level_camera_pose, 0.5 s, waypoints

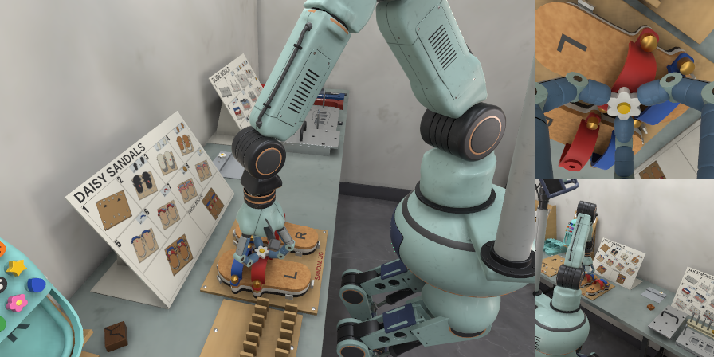R -19 516 499, 0 100 1, -97 0 23, 26, tips 0 -22 130, 18 10 130, -18 10 130. Base. Camera 587, -1 54 84, 100 1 0
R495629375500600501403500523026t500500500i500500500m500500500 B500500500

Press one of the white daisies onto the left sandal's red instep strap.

R495628375500600501403500524030t500497500i502501500m498501501
